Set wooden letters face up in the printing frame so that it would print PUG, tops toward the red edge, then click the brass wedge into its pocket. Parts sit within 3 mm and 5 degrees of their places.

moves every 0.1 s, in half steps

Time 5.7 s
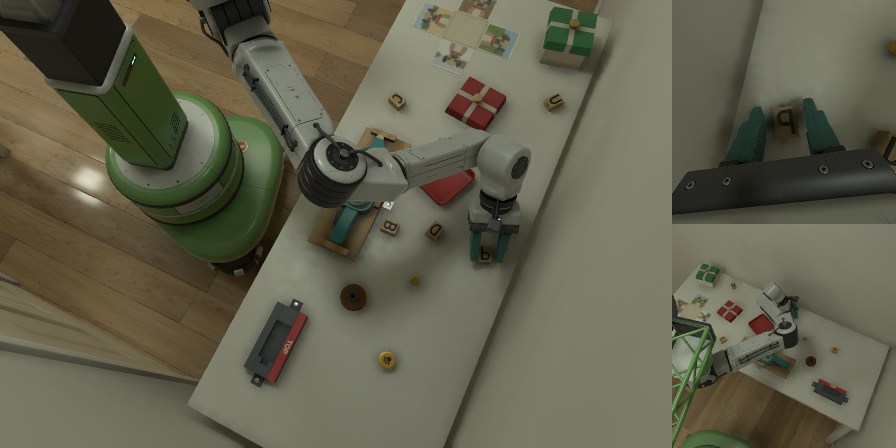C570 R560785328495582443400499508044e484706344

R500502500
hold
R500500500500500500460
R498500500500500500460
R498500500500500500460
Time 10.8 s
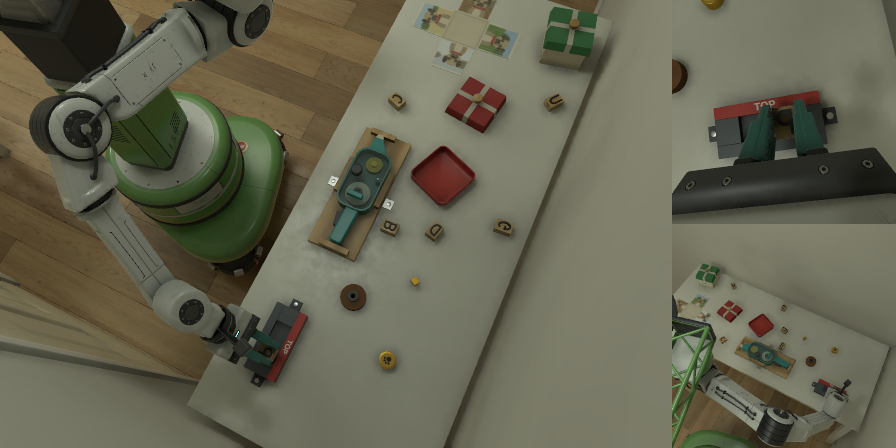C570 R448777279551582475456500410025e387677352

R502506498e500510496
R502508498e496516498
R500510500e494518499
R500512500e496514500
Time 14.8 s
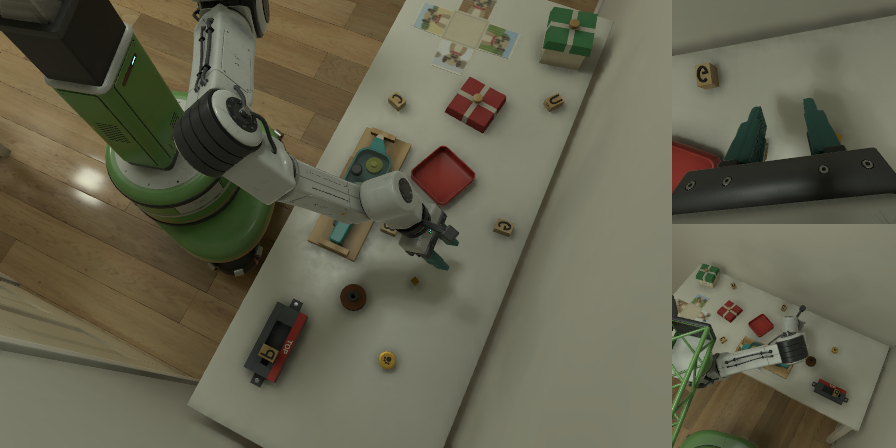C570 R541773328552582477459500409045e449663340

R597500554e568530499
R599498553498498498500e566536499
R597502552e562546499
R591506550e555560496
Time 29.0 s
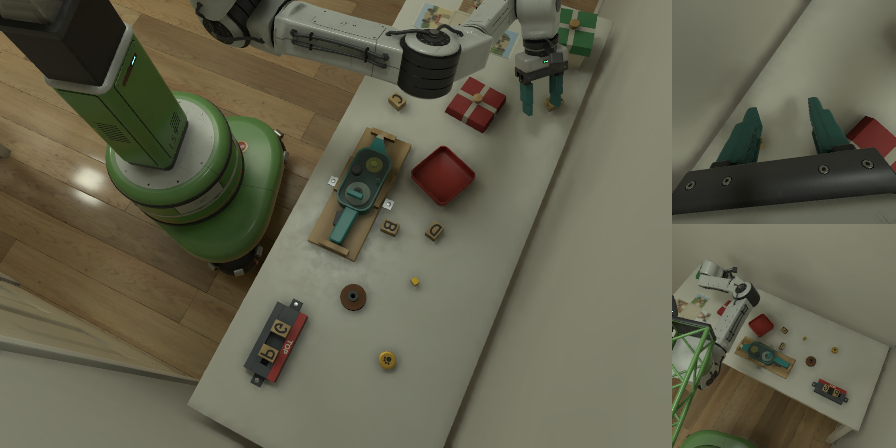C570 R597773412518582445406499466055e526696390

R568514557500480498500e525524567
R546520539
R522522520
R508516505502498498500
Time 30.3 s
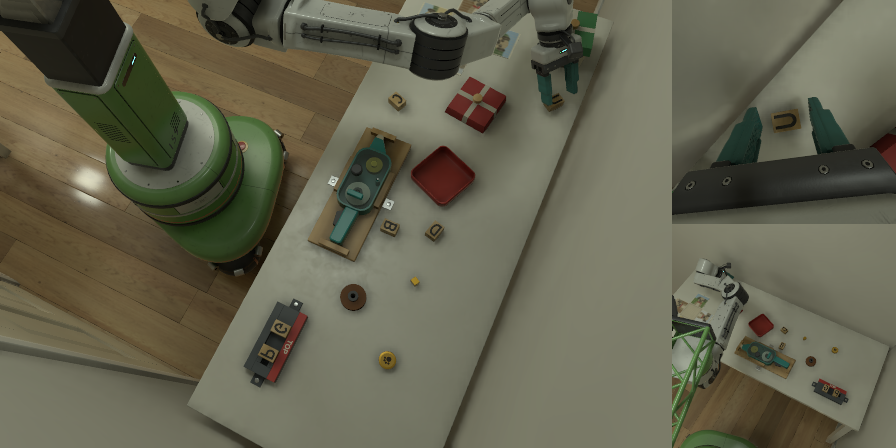C570 R608780421525582448410500457055e530703402

R502532498
R500526500
hold
hold
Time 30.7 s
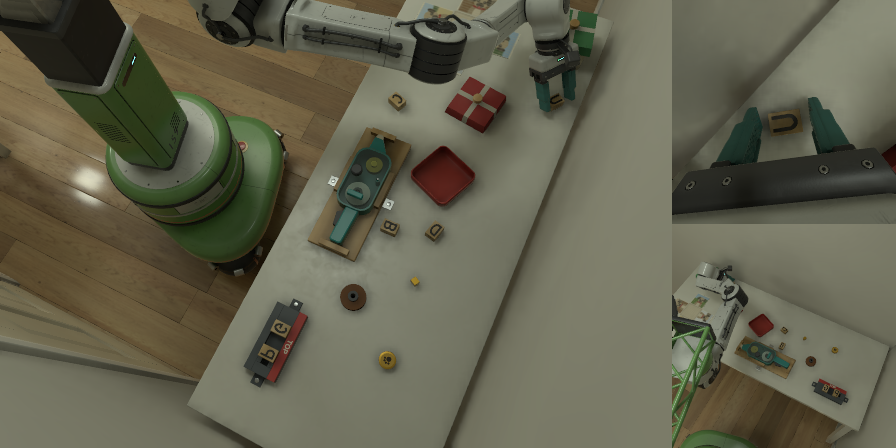C570 R609785420525582448410500456055e530707403

hold
R500498500500498500460
R500498500500498500460
R500500500500500500460
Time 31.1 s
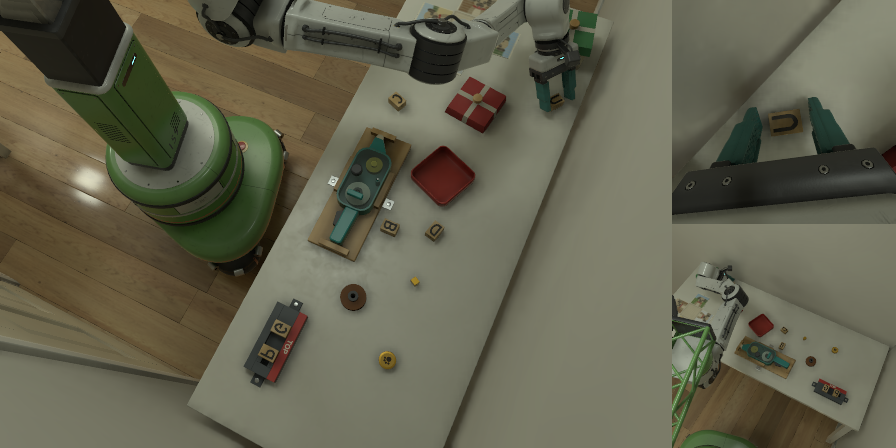C570 R609785421525582448411500455055e530707402

hold
hold
R498498500500500500460
R500498500500500500462
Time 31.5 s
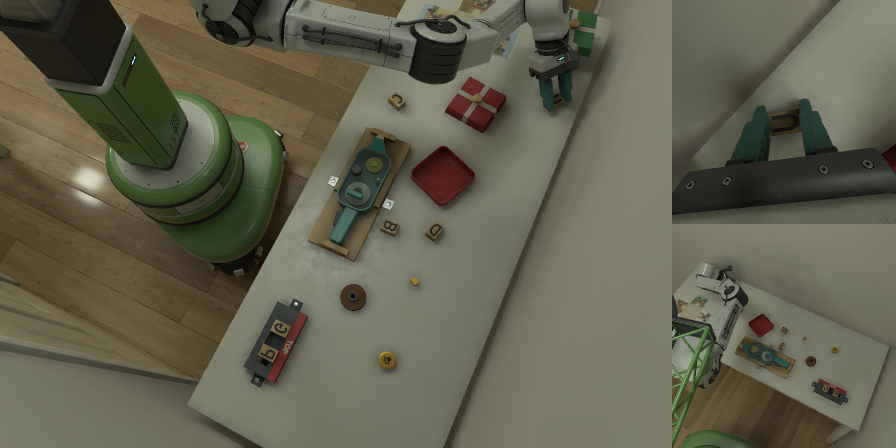C570 R609785421525582448410499455035e530707402

hold
R500500500
hold
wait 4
R498484500
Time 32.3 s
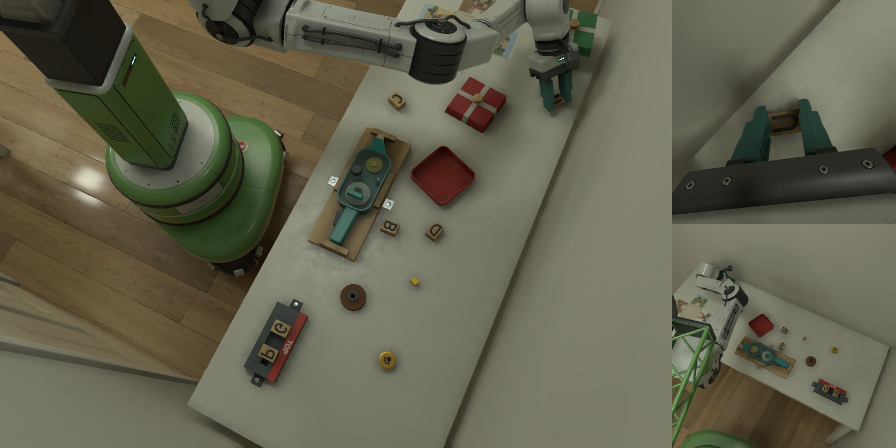C570 R609785420525582448410499455035e530707402

R496468498e499470492
R483446486500502500500
R467432472500504500500
R445442450500508500500
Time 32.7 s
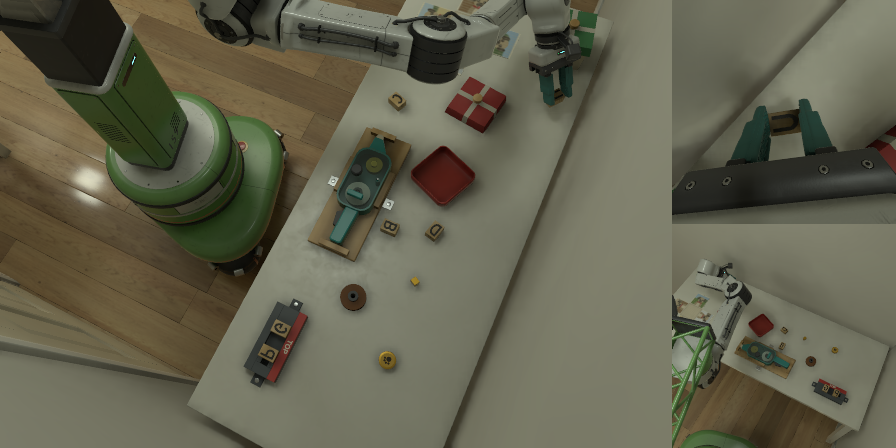C570 R605775418525582448410500456035e528698396

R426464436500512500500
R415482427500514500500e459468415
R413490426500516502500e454470421
R413496425500516502500e451474426
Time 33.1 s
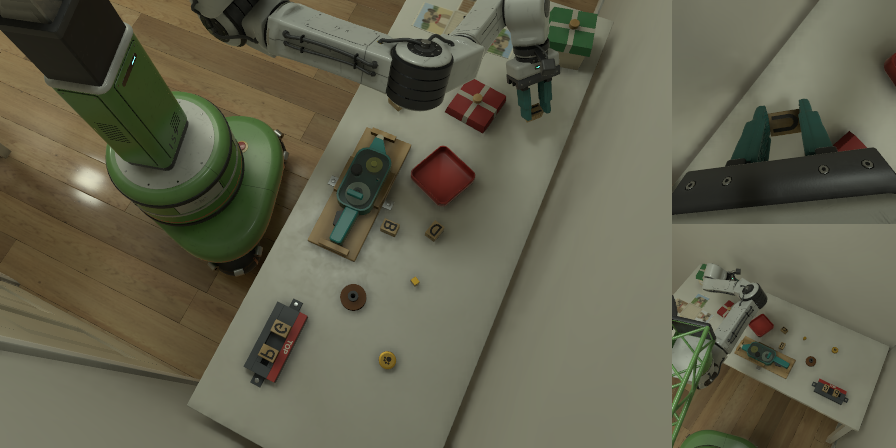C570 R588770403520582446406500465035e519691378

R413500425500516502500
R411498424500516500500
R411500426500516500500
R413500426500516502500e438484437
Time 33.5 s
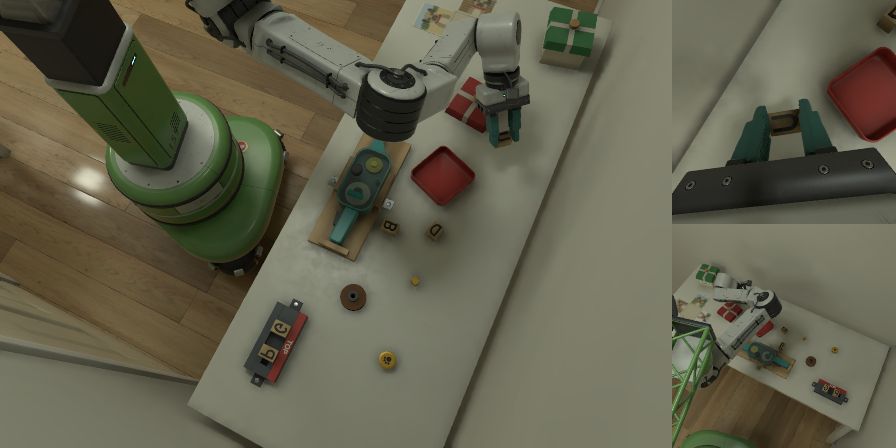C570 R570770387514582444403501476035e507687362

R413500426500516502500e436480443
R413500426500516500500e429478444
R413500426500516500500
R415498427500516502500
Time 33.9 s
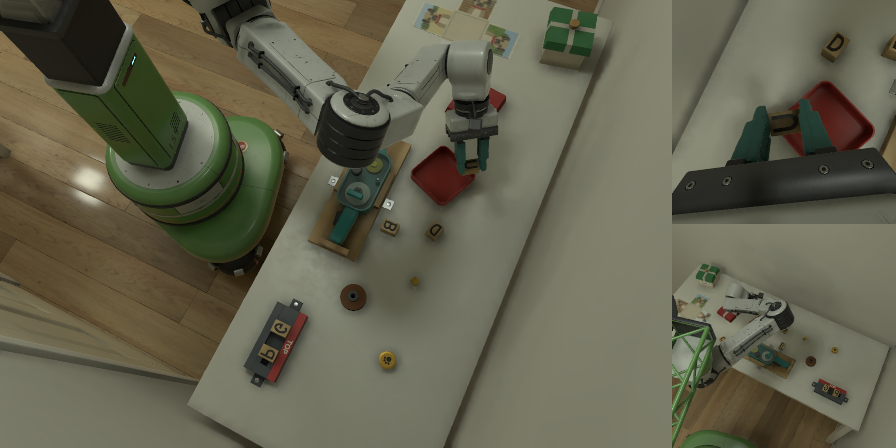C570 R551769371508582443401500487035e492683350

R413500426500514502500
R413500426500514500500
R413500426500516500500e417480467
R415500429500516500500
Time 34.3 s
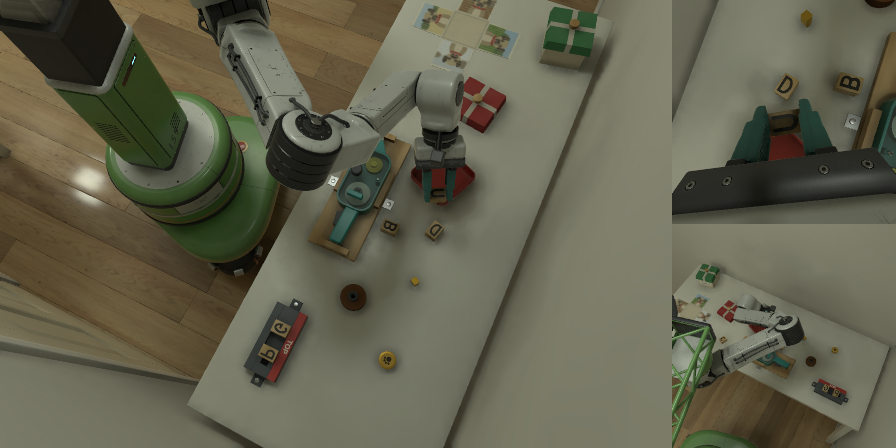C570 R532770355501582443400500498035e474680341

R415498429500514500500
R413500428500514502500e396502471
R413500428500516502500e392518475
R415500427500516500500
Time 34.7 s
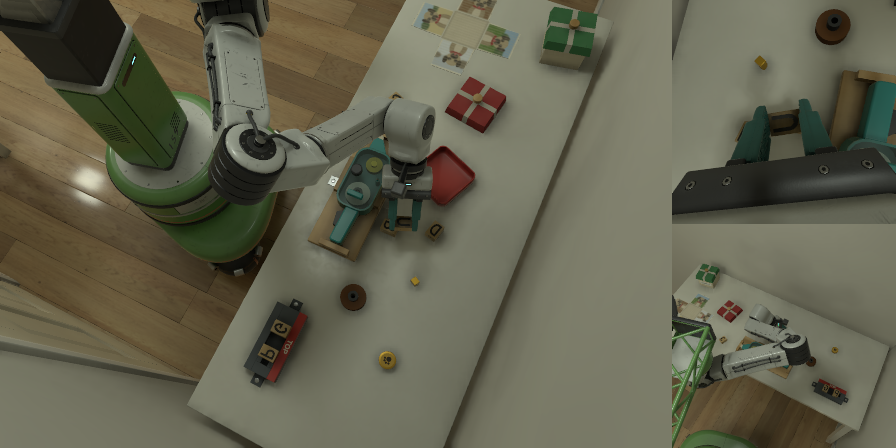C570 R514770340494582443400499510035e452680335

R415498427498516500500
R413498428498514500500
R413500428500514500500e399502503
R413500428500514500500e397516507
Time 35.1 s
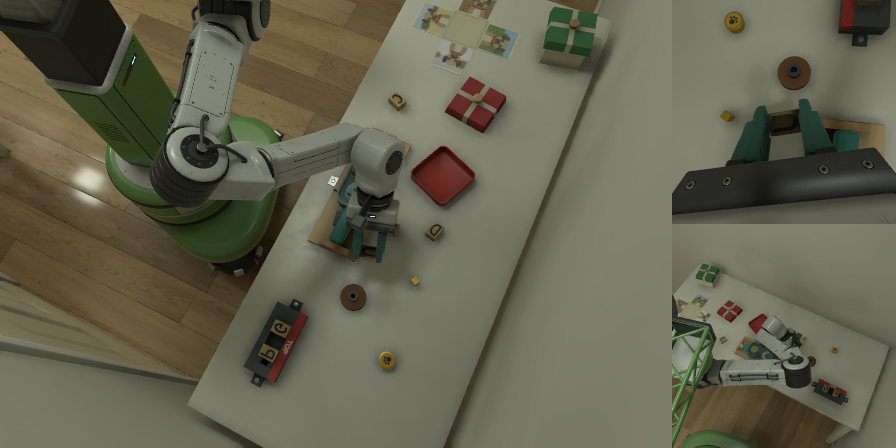C570 R495770324488582444402500520035e431679335

R415500429500516500500e408512512
R415498427500516500500e424498518
R415498429500514500500e429488523
R413500428498514500500e437488524
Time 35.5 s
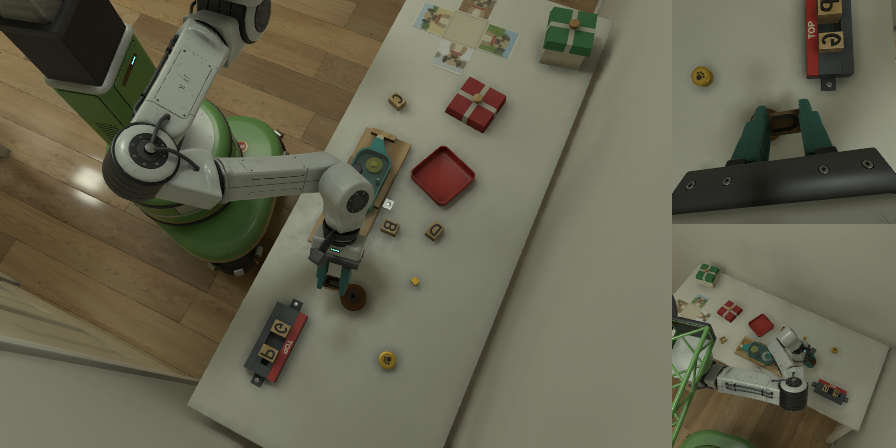C570 R477770308482582446405500531035e413680339

R413500428498514500500
R415500429500514500500
R415504431500514500500
R421512433500510500500
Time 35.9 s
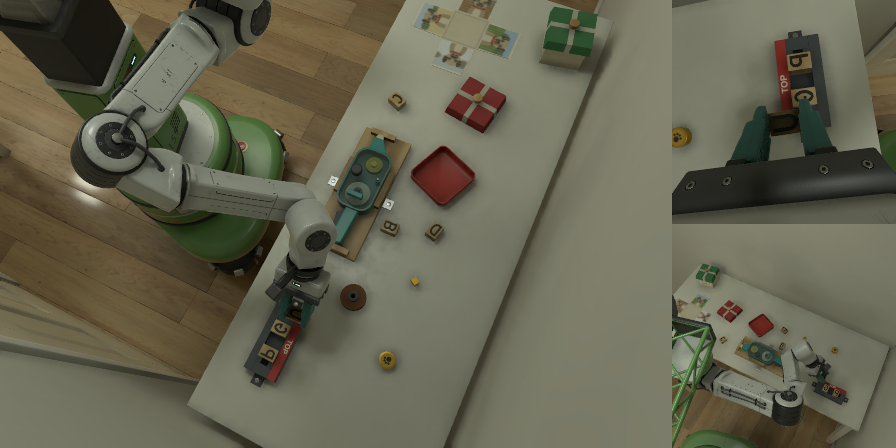C570 R459770293476582448409500541035e401678343

R430518440500506500500
R454524461500504500500
R478524482
R494514495
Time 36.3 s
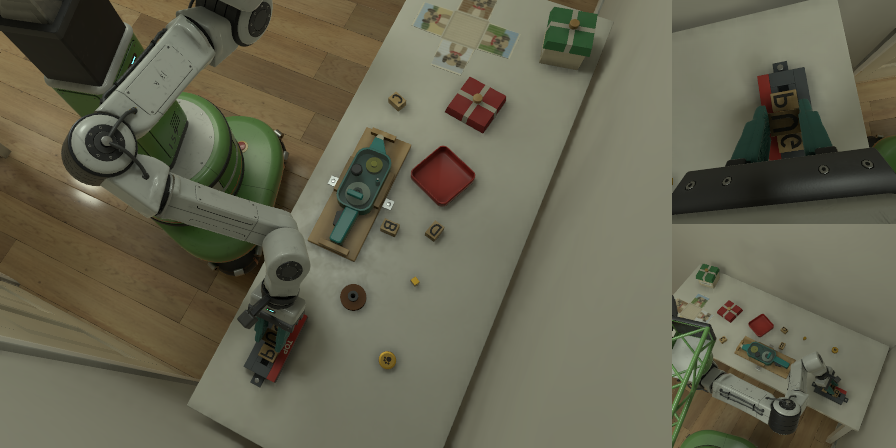C570 R448774284475582449410500544035e397682345

R498504500
R500500500
hold
hold
R500504498
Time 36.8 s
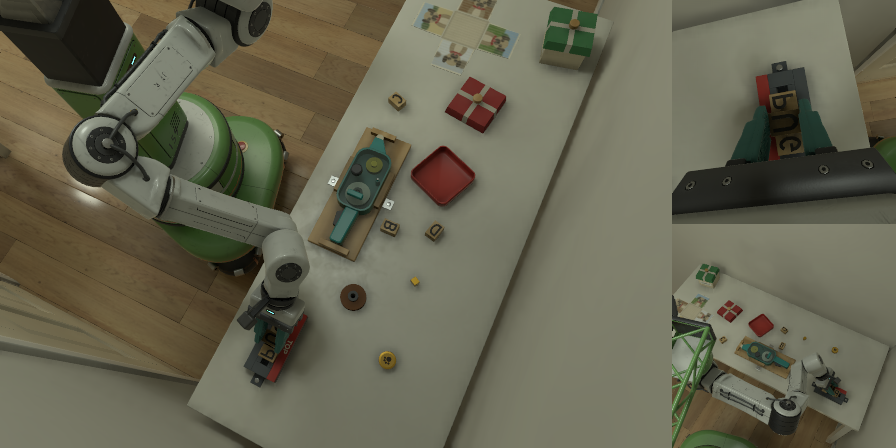C570 R448776284475582449410500544035e396683345

R500510498
R500516498
R500518500
R500518500
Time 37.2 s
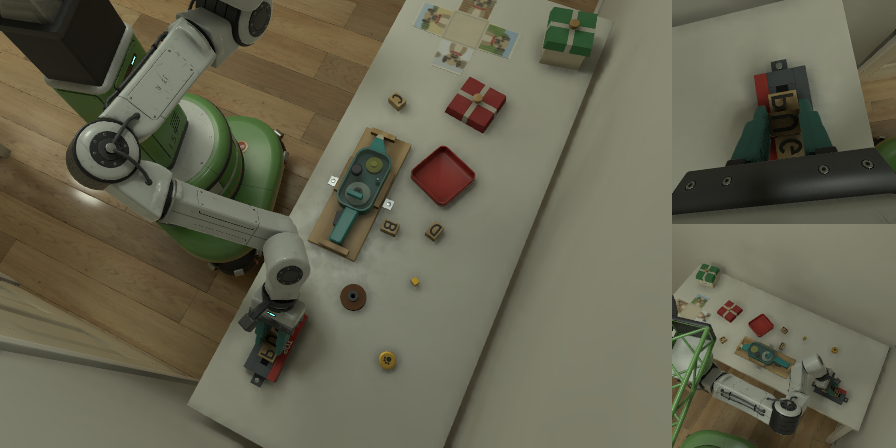C570 R448778283474582449410500544035e397685344

R500518502
R500516500
R500514500
R500508500
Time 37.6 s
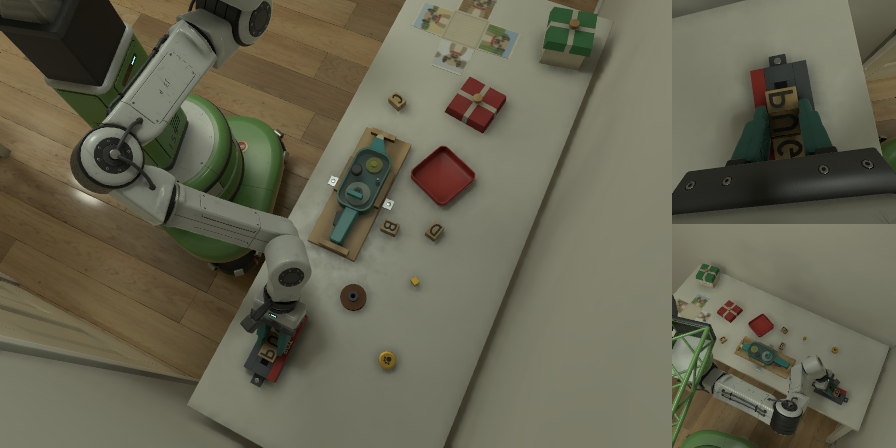C570 R448782283475582449410500544035e397688344

hold
R500500500
hold
R500500500500500500510
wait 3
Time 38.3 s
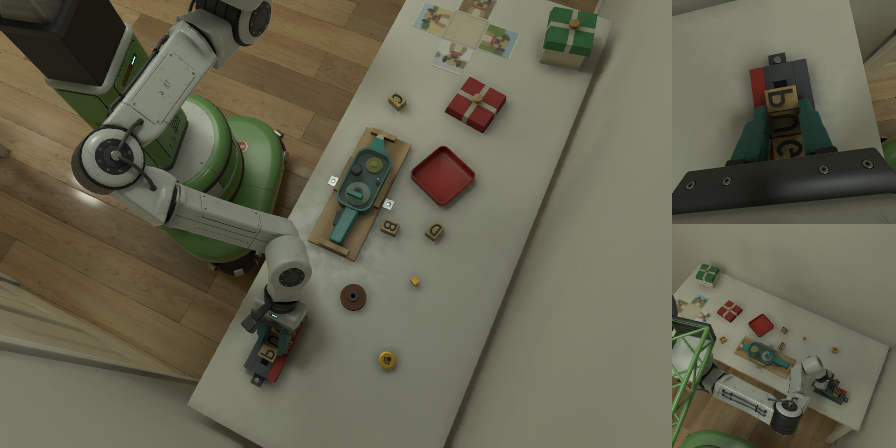C570 R448783283474582449410500544040e397689344

hold
hold
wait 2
R500488500
R502474502
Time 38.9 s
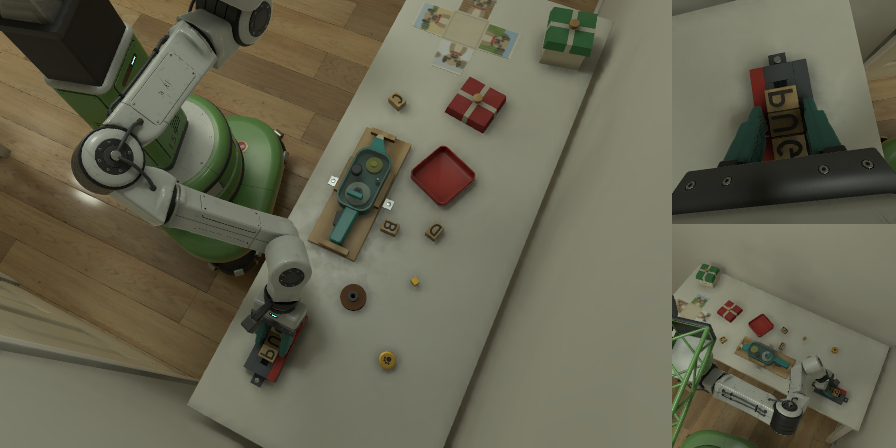C570 R448783283475582449410500544045e397688344

R515456508500504500500e512466499
R535450516500508500500e529460493
R564462527500512500500
R581482535500518502488
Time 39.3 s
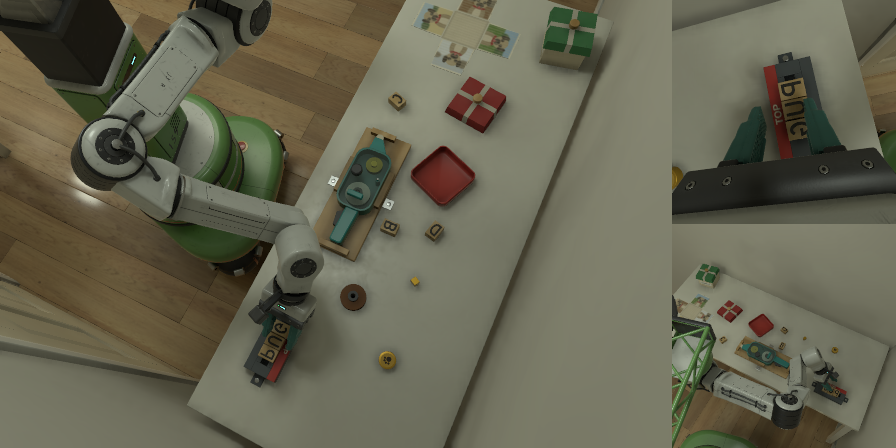C570 R455773287472582450413500549045e402682342

R592496540500520502500
R592500542500522500500
R592500542500522500500
R592498540500520500500e595518478
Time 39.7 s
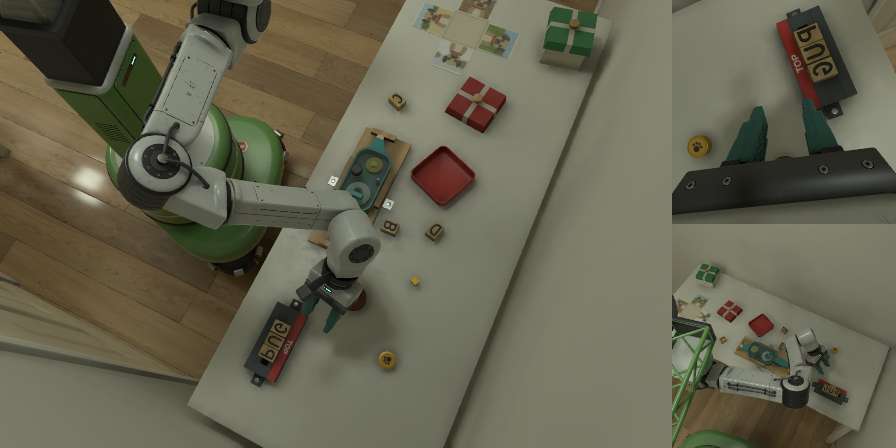C570 R475773295464582455422500562037e421686336

R592500540500520500500e596514484
R592500542500520500500e594514490
R592500542500520500500
R592498540500522500500
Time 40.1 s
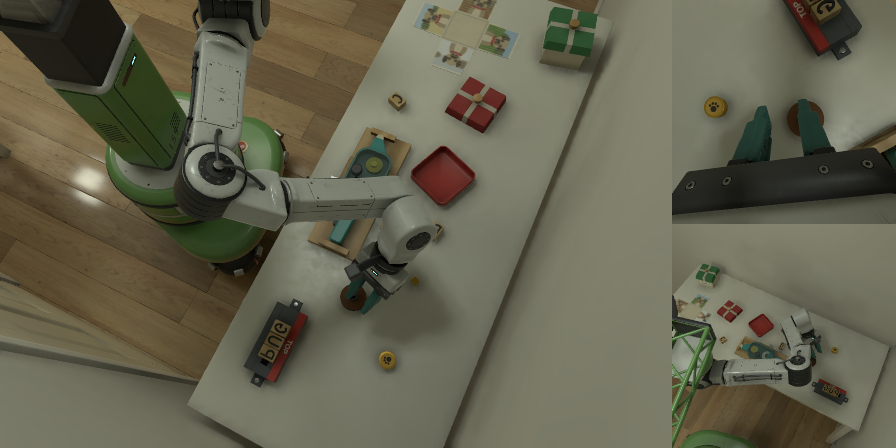C570 R495773304458582461432500573033e441689333

R592500542500522500500
R592502542500520500500
R583508537500516500500
R571516532500514500500e579520518
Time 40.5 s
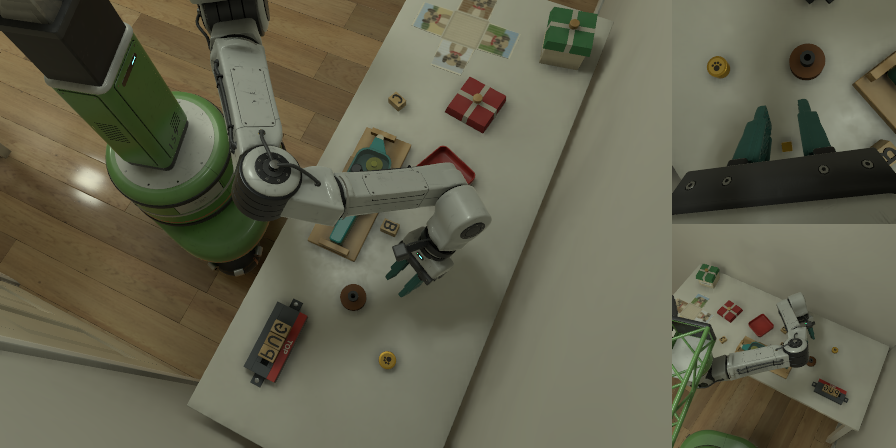C570 R514773313452582468443500583033e462695335

R544522521
R519522508
R504514500500502498500
R502506500
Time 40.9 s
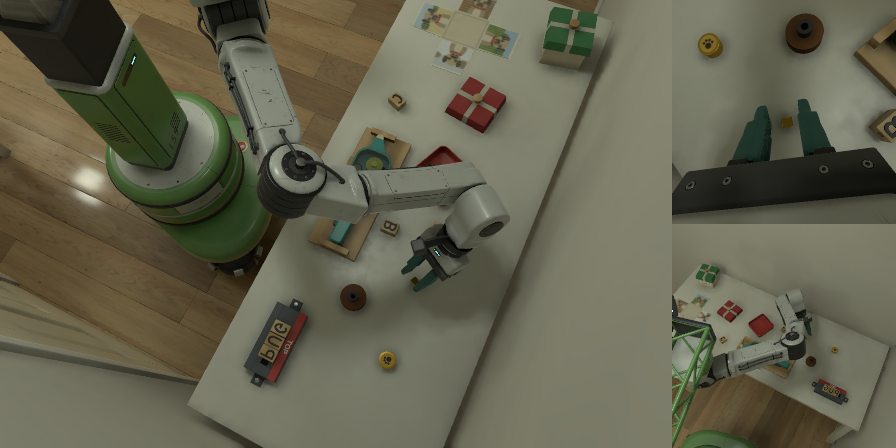C570 R520778316451582470447500585033e469698337

hold
hold
R496514498500496500500
R496528498500492500500
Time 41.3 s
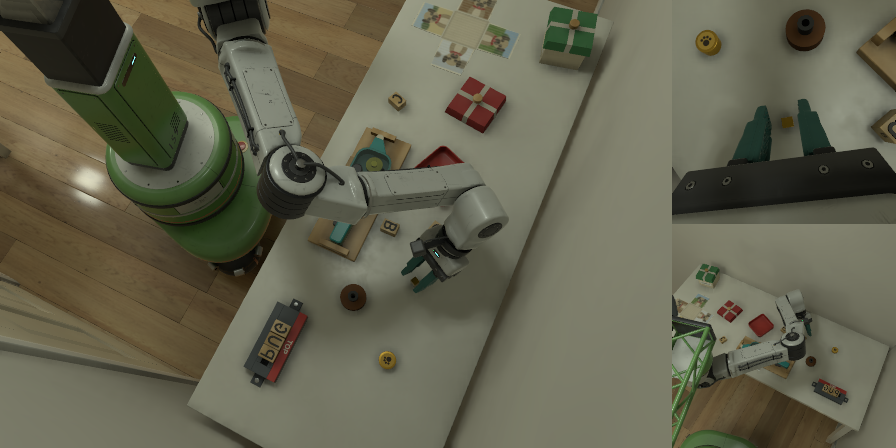C570 R520780315452582469446500584033e469699337

R496532498
R498528500
R500518500
hold
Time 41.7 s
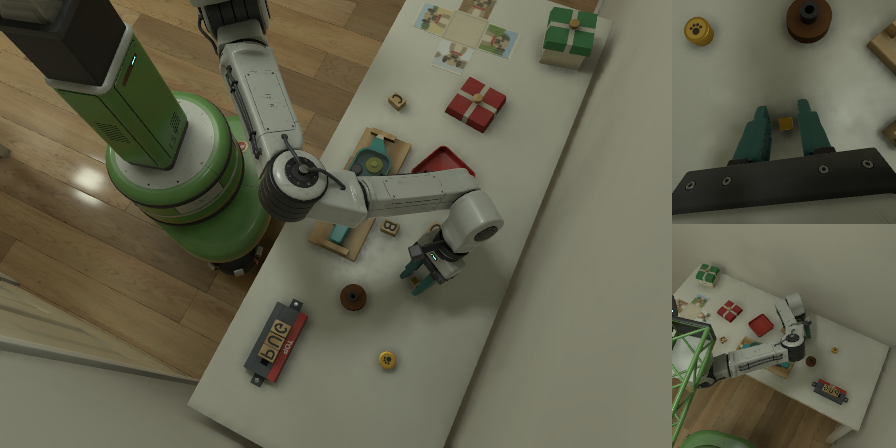C570 R520785315452582468444500583033e469703337

hold
R500498500500500500467
hold
hold
hold
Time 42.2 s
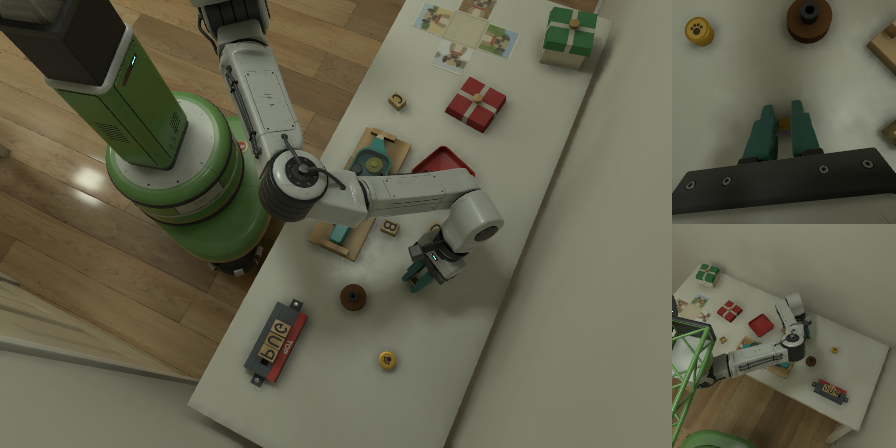C570 R520785315452582468444500583015e469703337

hold
hold
hold
hold
R498488500
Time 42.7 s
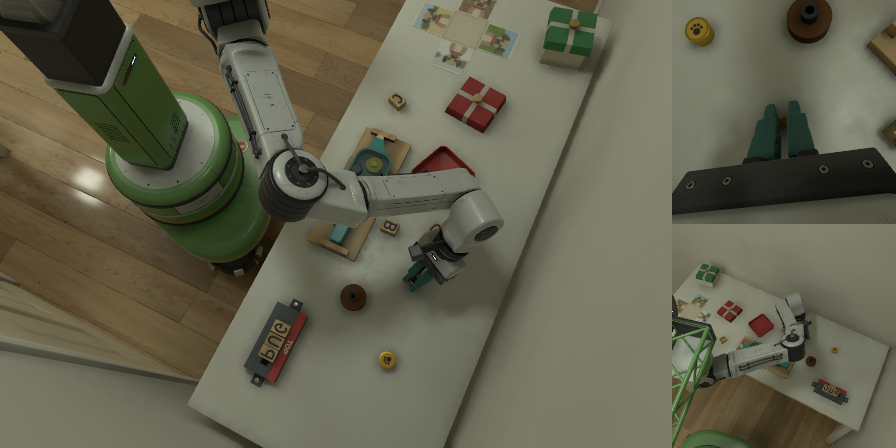C570 R520785315452582468444500583014e469703337

R498472500500498500500
R492446495498496500500
R481430490498492500500e471444493
R455438473498488498500
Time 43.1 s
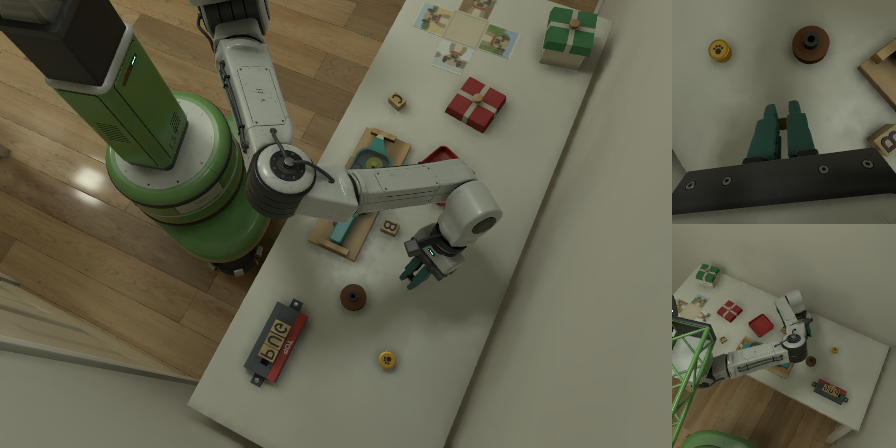C570 R517773313454582465440501580014e465696336

R428460460498486498500
R412480453498484498500
R411492452496482498500
R409498452496484498500
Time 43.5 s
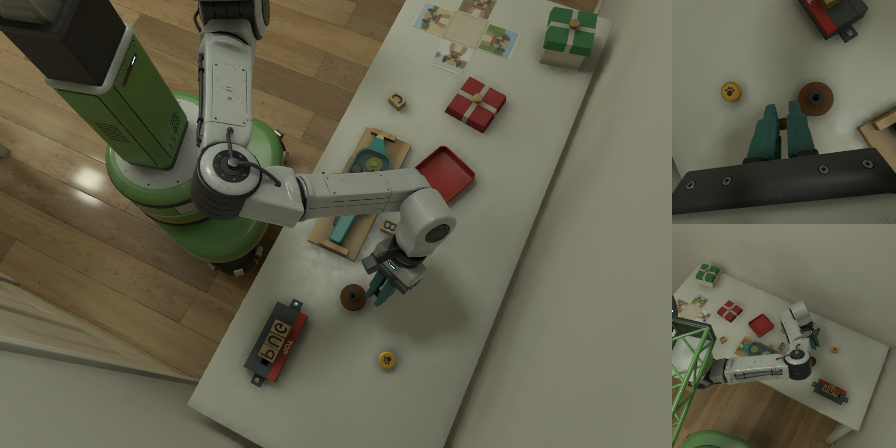C570 R498769303461582458431504572014e445688333

R409500452496484498500e403476504
R409500452498484498500
R411500452498482498500
R409500452496482498500
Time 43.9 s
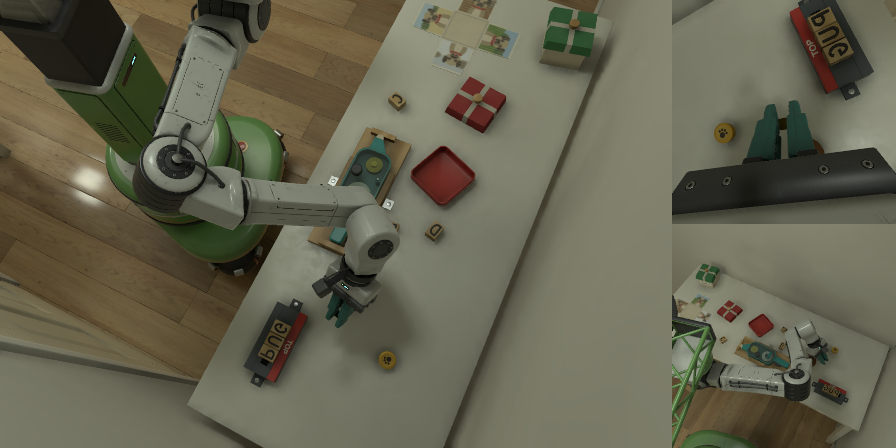C570 R479769293468582452423506563014e424684335

R409498452496484496500
R411498450498484496500
R411498452498482498500e420486532
R409500452496482498500e420490536
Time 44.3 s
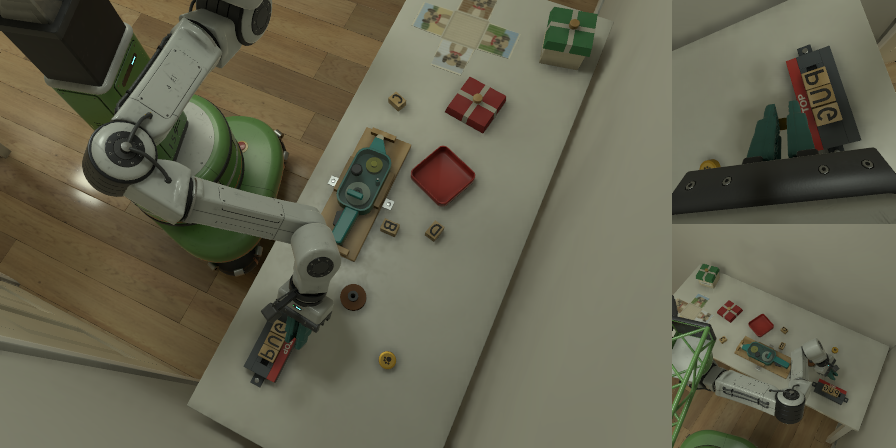C570 R459769282476581447415509552014e405682341

R411502452496484496500e426494536
R418512457498486496500
R431520465498490498500
R458526479498494498500
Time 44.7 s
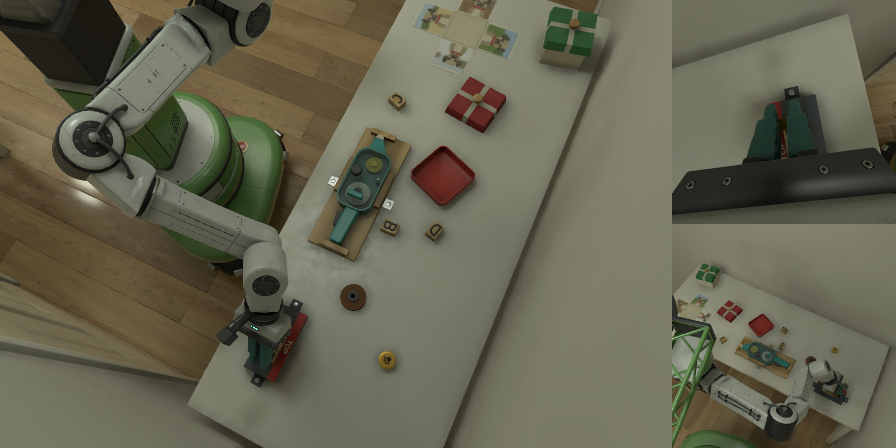C570 R444772274483581445411512545014e392683348

R483524490
R496516498500498500500
hold
hold
hold
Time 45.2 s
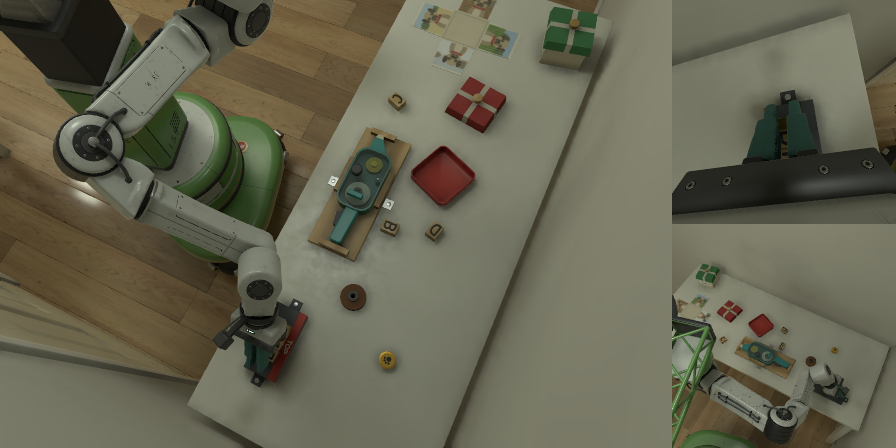C570 R442775273484581444411512543014e390686348

R500506500
R500514500
R500520500
R500518500
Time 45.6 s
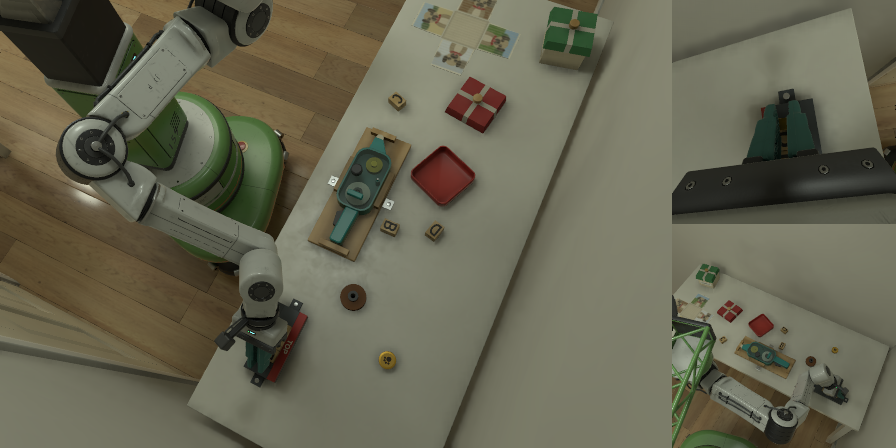C570 R442779273484581444411512543014e390688348

R500514502
R500508502
R498502502
R496500502
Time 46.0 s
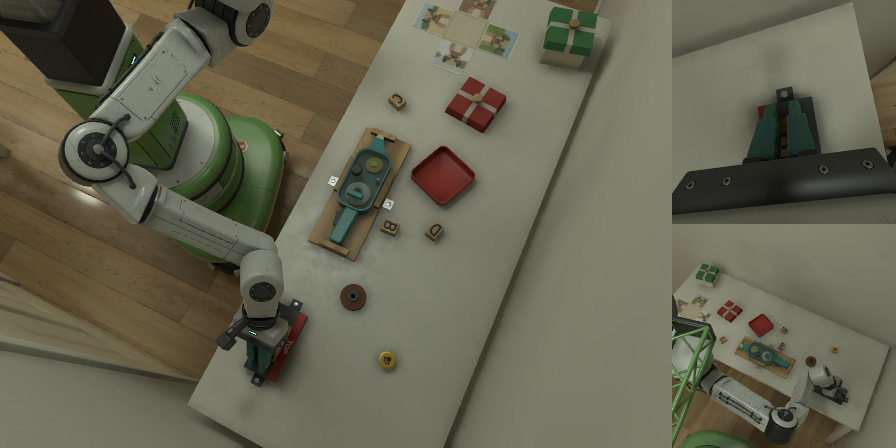C570 R442780273484581444411512543014e390690347

R498502500503500506500
R500506498506500515500
R502508498508500517500
R504508500507500513500e524506486
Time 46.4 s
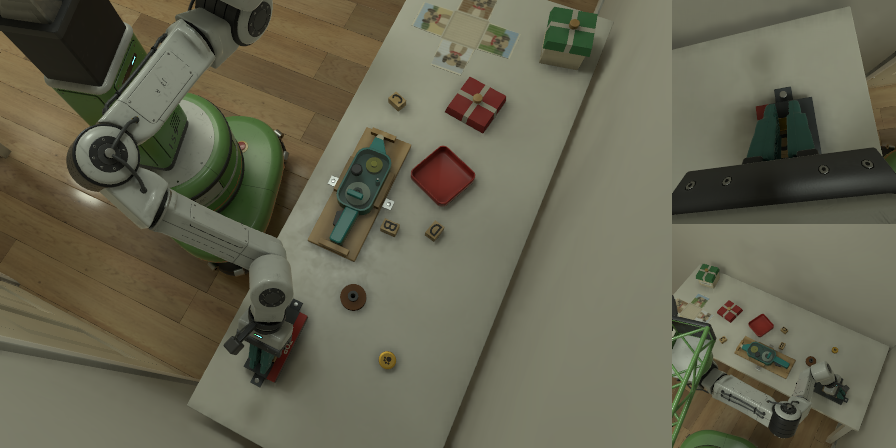C570 R442781273477582448410502543014e395688345

R502506500503500506500e511512493
Re502506498
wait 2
R500500500500500500510
R500500500500500500507
hold
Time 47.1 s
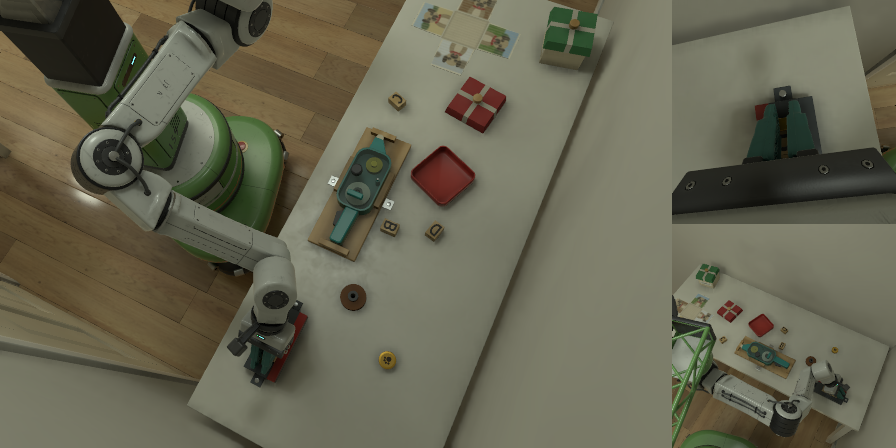C570 R443782273475582448410500544014e396690344

hold
hold
hold
R500494500
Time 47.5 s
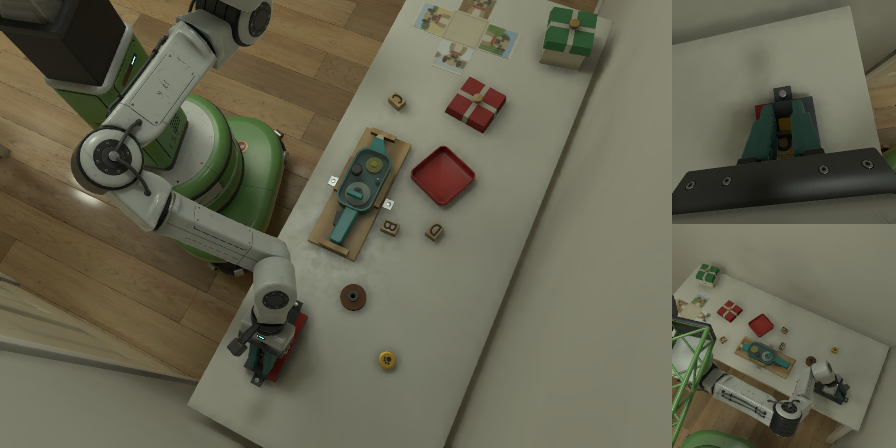C570 R443782273475582448410500544021e396690344

R500486500
R500482500
R500482500
R500486500
